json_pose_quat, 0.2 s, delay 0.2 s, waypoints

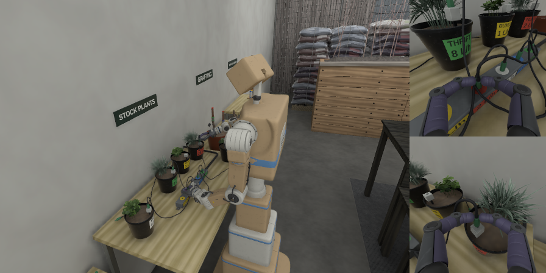R 548 -409 193, 81 47 -34, 50 -87 -2, 7, tips 0 -14 129, 0 10 131. L 430 40 60, 75 -57 -34, -61 -79 0, 7, tips 0 13 129, 0 -10 131. Base. Camera -212 1092 983, 39 -82 -42, -91 -40 -5
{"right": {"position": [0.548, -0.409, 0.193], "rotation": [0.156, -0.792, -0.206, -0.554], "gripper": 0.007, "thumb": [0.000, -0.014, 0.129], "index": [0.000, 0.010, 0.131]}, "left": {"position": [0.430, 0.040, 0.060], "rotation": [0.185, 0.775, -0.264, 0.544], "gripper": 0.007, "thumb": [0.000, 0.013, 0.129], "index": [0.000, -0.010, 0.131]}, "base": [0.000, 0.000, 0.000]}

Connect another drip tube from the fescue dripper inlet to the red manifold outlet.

{"right": {"position": [0.549, -0.409, 0.192], "gripper": 0.000, "thumb": [0.000, -0.007, 0.125], "index": [0.000, -0.003, 0.123]}, "left": {"rotation": [0.182, 0.780, -0.267, 0.536], "gripper": 0.010, "thumb": [0.000, 0.015, 0.130], "index": [0.000, -0.014, 0.130]}, "base": [0.001, -0.001, 0.000]}
